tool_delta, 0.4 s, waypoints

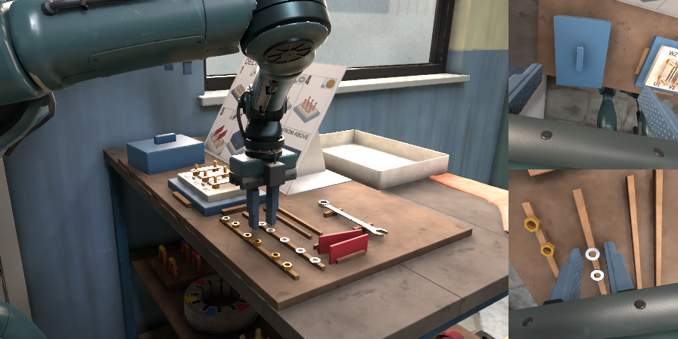R 16 323 705, -1 100 0, 85 1 53, 26. L -190 90 1097, 0 100 0, 53 0 -85, 110. Base. Camera 355, 0 31 95, 100 0 0

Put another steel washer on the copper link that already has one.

R500500500499499500486 B500500500
